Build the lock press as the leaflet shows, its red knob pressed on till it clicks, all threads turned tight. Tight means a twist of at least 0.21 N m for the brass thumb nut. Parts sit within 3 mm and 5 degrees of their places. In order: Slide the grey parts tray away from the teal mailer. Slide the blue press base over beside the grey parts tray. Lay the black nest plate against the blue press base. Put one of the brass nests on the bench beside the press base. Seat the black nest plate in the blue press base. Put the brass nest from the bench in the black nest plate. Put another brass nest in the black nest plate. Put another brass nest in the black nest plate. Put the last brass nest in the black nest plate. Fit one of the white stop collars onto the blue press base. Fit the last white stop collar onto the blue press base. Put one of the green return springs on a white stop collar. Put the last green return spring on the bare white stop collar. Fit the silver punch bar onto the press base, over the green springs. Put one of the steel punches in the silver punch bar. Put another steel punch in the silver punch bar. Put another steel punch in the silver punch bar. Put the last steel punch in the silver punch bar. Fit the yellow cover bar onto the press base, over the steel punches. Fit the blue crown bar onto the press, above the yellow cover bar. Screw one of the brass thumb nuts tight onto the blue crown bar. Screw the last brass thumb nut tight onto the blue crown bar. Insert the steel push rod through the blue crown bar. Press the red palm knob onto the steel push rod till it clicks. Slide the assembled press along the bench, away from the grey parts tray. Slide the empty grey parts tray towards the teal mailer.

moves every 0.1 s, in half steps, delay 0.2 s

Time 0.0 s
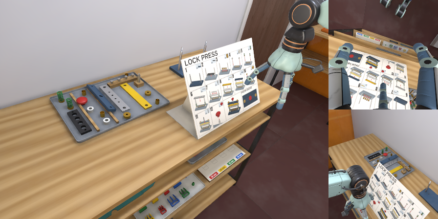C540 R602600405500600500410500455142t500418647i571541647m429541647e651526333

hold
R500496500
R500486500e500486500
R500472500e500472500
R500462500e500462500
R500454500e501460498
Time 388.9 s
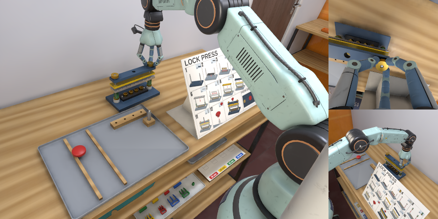C540 R498616468499600500590500543020t500481646i512508645m487517646e541538393

Rt500498500i502501500m498501500
R501500496t500496500i502502500m495501500
Rt500494500i505504500m492500500
Ri507505500m492499500
Ri507505501m494496500
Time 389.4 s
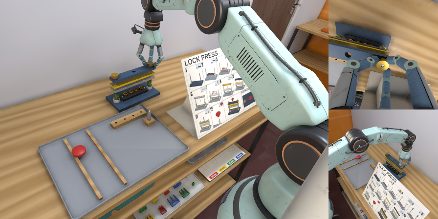C540 R498616467500600500591500542028t500478646i517509646m485519646e541538393

Ri504502501m497495500
R500490500i501501501
R500472500
R500462494500492500500t500505500i496498500m503497500
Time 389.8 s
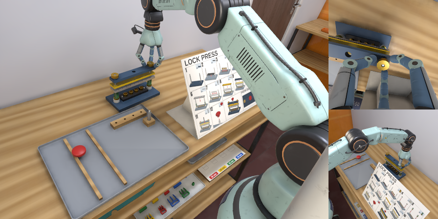C540 R498616467500600500591500542038t500474647i523513646m478515646e541538393

R501466484500478500500
R503478470500458500500t500505500i496497500m504497500
R502496456500438500500t500501500i499499500m501499500
R502508448500422500500t500505498i493496497m506496497
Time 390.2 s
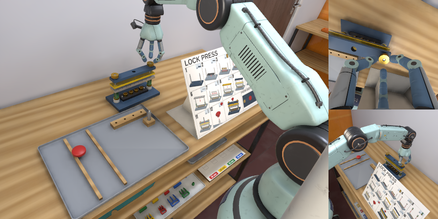C540 R498609465500600500585500553030t500478647i520512646m480512646e542531389

R504516442500412500500t500501500i498499500m502499500
R505518440500408500500t500505498i494497498m505497498
R504518439500408500500t500508496i490494495m510494495
R504518439500410500500t500498501i502501501m499501501
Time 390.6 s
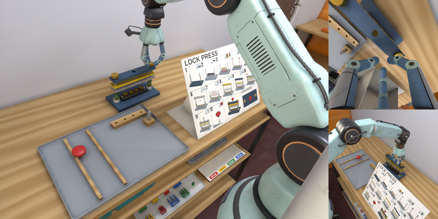C540 R499611453500600500540500592022t500481646i516509646m484509645e543520382

R502520438500408500500
R502518438500408500500
R504518439500408500500t500498501
R504518439500408500500
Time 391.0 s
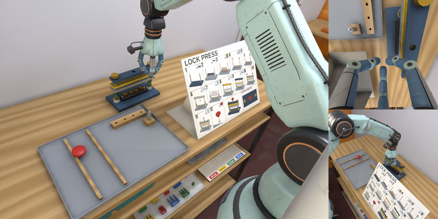C540 R499616440499600500472499596021t500481646i516509646m485509646e544512375

R502518438500408500500
R502518438499410499500
R504518436499408499500
R505520440500412500500
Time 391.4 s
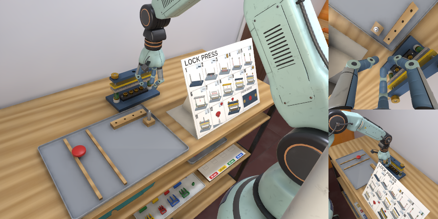C540 R500620426499600500417499556024t500480647i517510646m483510646e545507368

R503518446500420500500
R502524456500434500500
R500528470500456500500
R501524484499476499500
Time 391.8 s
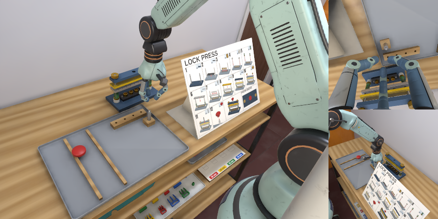C540 R501624414499600500400499495024t500480647i517510646m483510646e545504364

hold
R500502500500498500500
R500500500
hold
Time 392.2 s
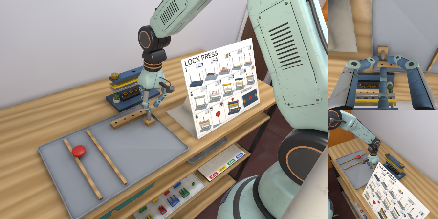C540 R501628411500600500402500480024t500480647i517510646m483510646e544505364

hold
R500514500
R499528501
R499540501
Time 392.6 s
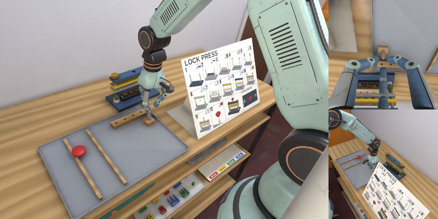C540 R501629411500600500402500479024t500480647i517510646m483510646e543505364

R499544501501500499500
R500538500
R500524500
hold
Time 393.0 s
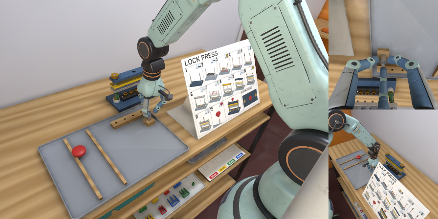C540 R500638411501600500402501479024t500480647i517510646m483510646e540510368

R500502500
hold
Rt500505500i496498500m503498500
hold
Rt500506500i496498500m504498500
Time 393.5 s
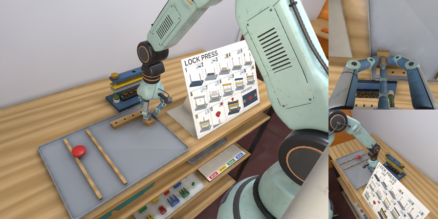C540 R501639411501600500402501479024t500480647i517510646m483510646e540510368

Rt500505500i496498500m504498500
Rt500505500i496498500m504498500
Rt500506500i496497500m504497500
Rt500502499i498499499m502499499
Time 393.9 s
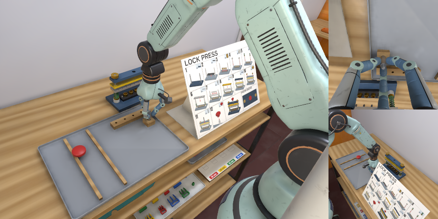C540 R501639411501600500402501479013t500487647i513508647m487508647e540510368

Rt500505497i494496496m506496496
R500502500
hold
Ri495497497
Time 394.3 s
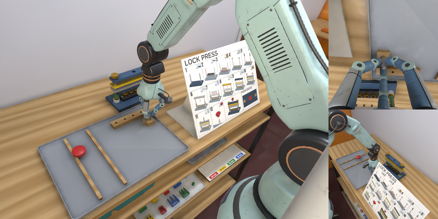C540 R501639411501600500402501479010t500488647i512507646m488507646e540510368

hold
hold
R500480500
R499458501
R495442512
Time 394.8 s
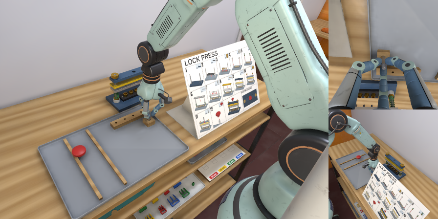C540 R501637411501600500402501479010t500488647i512507646m488507646e540509368

R489434527
R479436551
R468440571499502501500
R465442581
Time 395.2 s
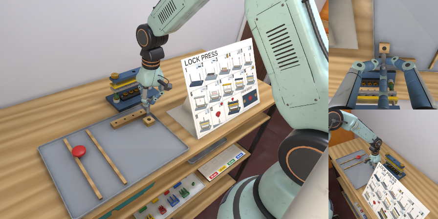C540 R498624417500600501402500479010t500488647i512507646m488507646e543506366

R463442583
R465444581
R463444583
R466448577499502501500
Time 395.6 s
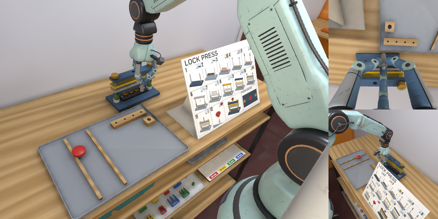C540 R490611435500600500402500480010t500488647i512507646m488507646e541513373

R468452571
R476472556
R484494539
R490516520
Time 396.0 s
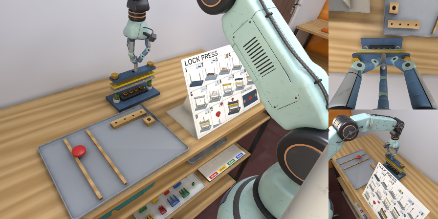C540 R484601450500600499402499481010t500488647i512507646m488507646e536525382

R496528507
R499522501
hold
hold
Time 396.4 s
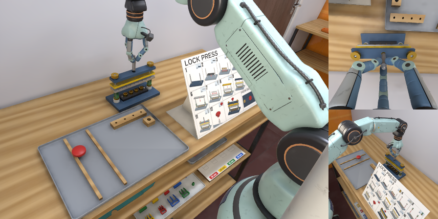C540 R483606452499600499402499481010t500488647i512507646m488507646e535530384

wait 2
R500500500501500499500
R499500499
R499502499501500499500
R499504499
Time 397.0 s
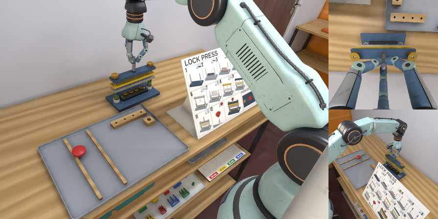C540 R483606452500600500402500481010t500488647i512507646m488507646e535530384

R500508500500500497500i495498498m505497498
R500510500
R500514500500500500500
R500518500
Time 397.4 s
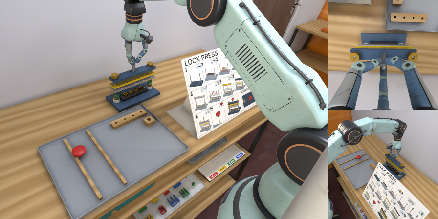C540 R482607452501600500402501481010t500488647i512507646m488507646e534531384

R500522500
R500524500
R500520500
R500514500
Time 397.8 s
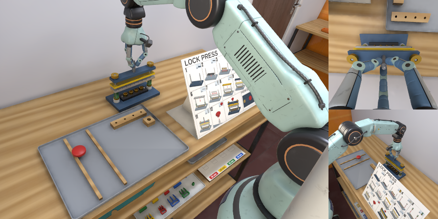C540 R482611452501600500402501481010t500489647i512507646m488507647e534532384

R500506500
hold
hold
Rt500502499i498499499m503498499
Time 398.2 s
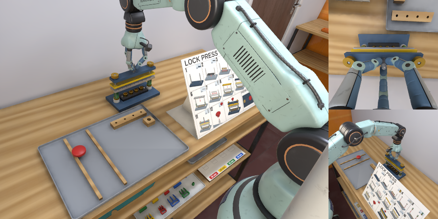C540 R482614452501600500402501481010t500489647i512507646m488507647e534533385

R500500500t500499500i499500500m501500500
Rt500498500i502501500m498501500
Rt500496500i504502500m496502500
Rt500496500
Rt500496500i502501500m498501500
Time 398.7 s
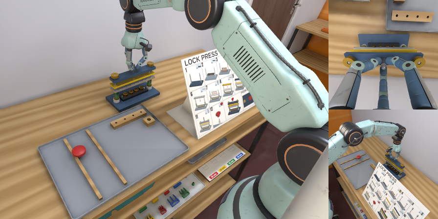C540 R482614452501600500402501481015t500486647i513508647m486508647e534533385

hold
hold
R500490497
R498474493
R492464479500504500500
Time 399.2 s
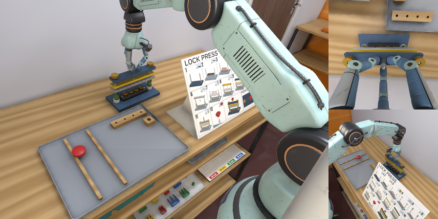C540 R482614452501600500402501481020t500482647i515509647m484509647e534533385

R482466460500508500500
R473478438500512500500t500488500i510505500m490505500
R465496420500514500500t500483500i515508500m485508500
R461510409500516500500
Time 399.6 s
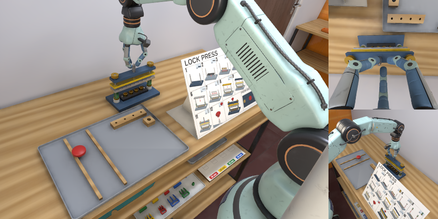C540 R480607446501600500401501485021t500482647i516510647m484510647e533525379

R460516407500516500500
R460518407499516501500
R460518407499516501500
R461518406500518500500
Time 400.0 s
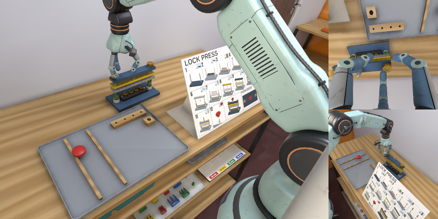C540 R471609426501600501400501497053t500465647i530517647m470517647e531517368

R460518407500518500500
R460518407499516501500
R460518407499516501500
R458518406499516501500
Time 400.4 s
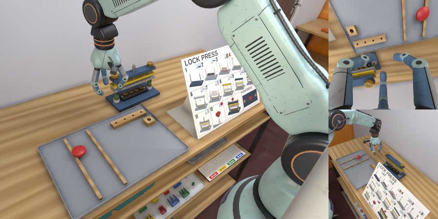C540 R462613406501600501401500511054t500465647i530517647m470517647e527514359

R460520407499516501500
R461526409499516501500
R463536413499516499500
R466550424499514499500
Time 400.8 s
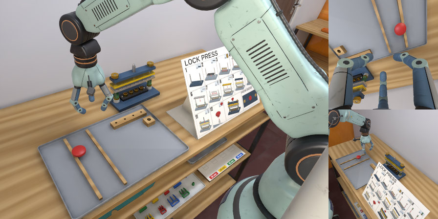C540 R453618385500600501403500523054t500465647i530517647m470517647e522514351

R473564441499510501500
R482564460499506501500
R492554479499504501500
R498534493
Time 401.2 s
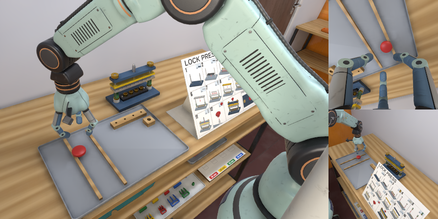C540 R446630370500600500405500532054t500465647i530517647m470517647e515520347

R499514499
hold
R500500500
hold
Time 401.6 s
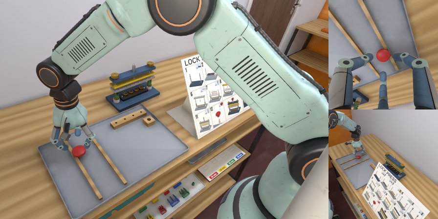C540 R445636368500600500406500533054t500465647i530517647m470517647e513522347

hold
R500514503
R500528503
R499540501
R500544500
R500538500
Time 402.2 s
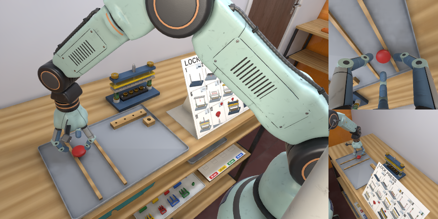C540 R445640368500600500406500533054t500465647i530517647m470517647e511525348

R500524500
R500512500
hold
hold
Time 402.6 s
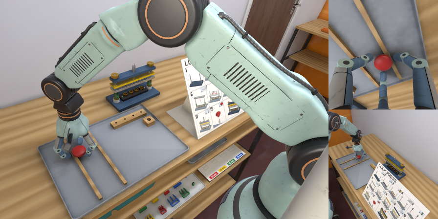C540 R445647368500600500406500533054t500465647i530517647m470517647e509528348

Rt500506500i496497500m505497500
hold
Rt500506500i496498500m505497500
Rt500506500i495498500m505497500
Rt500506500i496498500m505497500
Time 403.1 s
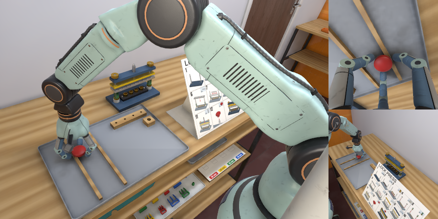C540 R445647368500600500406500533045t500470647i527515647m473515647e509528348

Rt500501500i496497500m501500500
Rt500504498i496498498m505497498
Rt500507497i492495497m509495496
Rt500506498i494497498m507496497
hold
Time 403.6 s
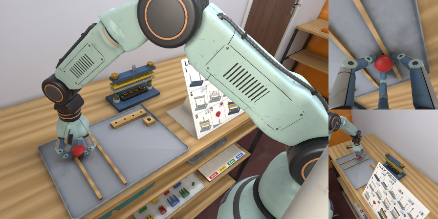C540 R445647368500600500406500533039t500473647i524514647m476514647e509528348

hold
R500482500i494497498
R502460504500498500500
R508440518500496500500
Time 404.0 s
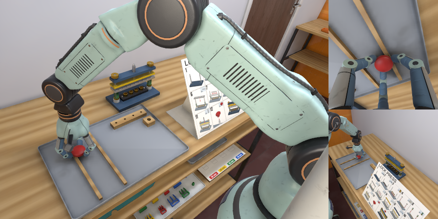C540 R445646368500600500406500533039t500474647i525514647m476514647e510527348

R517432534500494500500
R526436555500490500500
R532446575501488499500
R537454584500486497500
